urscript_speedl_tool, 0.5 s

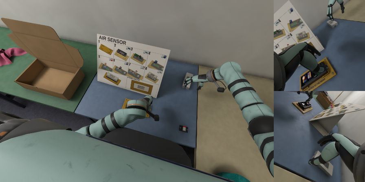R 329 606 384, 0 100 0, -92 0 39, 59, tips 13 4 105, 20 76 106, 5 76 105. L 70 604 255, 20 98 -4, -27 2 -96, 25, tips 13 -13 104, 13 -66 105, 5 -37 62. Base. Head 16 59. Camera 683, 0 86 51, 100 0 0

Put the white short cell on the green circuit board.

speedl(in_tool([0.000, -0.001, 0.000, 0.00, 0.00, 0.00]), a=5) # right
rq_move(67) # right
set_thumb([0.000, 0.000, 0.000]) # right
set_index([0.000, 0.000, 0.000]) # right
set_middle([0.000, 0.000, 0.000]) # right
speedl(in_tool([0.226, 0.071, 0.042, 0.04, 0.56, -0.05]), a=5) # left
rq_move(173) # left
set_thumb([0.000, 0.000, 0.000]) # left
set_index([0.000, 0.000, 0.000]) # left
set_middle([0.000, 0.000, 0.000]) # left
set_base([0.000, 0.000, 0.000])
set_head([0.00, 0.00])
